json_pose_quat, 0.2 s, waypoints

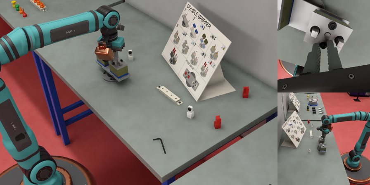R 538 22 124, 0 0 -100, 59 -81 0, 14. Base. Camera -164 -1333 1119, 41 67 -62, 82 -57 -8
{"arm": {"position": [0.538, 0.022, 0.124], "rotation": [0.002, 0.951, 0.310, 0.000], "gripper": 0.014}, "base": [0.000, 0.000, 0.000]}

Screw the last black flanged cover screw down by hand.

{"arm": {"position": [0.538, 0.023, 0.124], "rotation": [0.002, 0.802, 0.598, 0.000]}}
